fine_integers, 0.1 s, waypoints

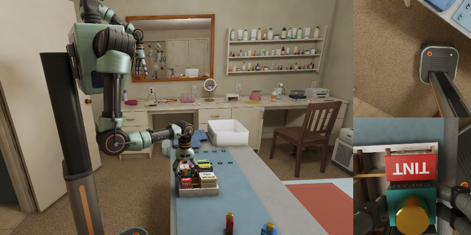R 326 -253 90, 0 -2 -100, -87 50 -1, 44, tips 0 -31 145, 12 30 147, -12 30 147. L 374 323 542, 0 0 -100, 0 -100 0, 126, tips 0 75 145, 12 -74 147, -12 -74 147. Base. Camera -119 -910 633, 50 81 -30, 85 -53 -3
32578,-25258,8990,15650,-27160,245,4385,0,-3088,14515,1152,3008,14669,-1151,3004,14652,37446,32271,54162,31400,-2,-33,12610,0,7515,14544,1152,-7408,14653,-1151,-7408,14653,0,0,0

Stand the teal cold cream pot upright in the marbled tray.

32530,-25253,7121,15608,-27087,385,2891,0,-2388,14415,1152,2508,14569,-1152,2504,14552,37473,32233,54160,31403,-2,-17,12610,0,7516,14543,1151,-7410,14652,-1151,-7410,14652,2,10,-2
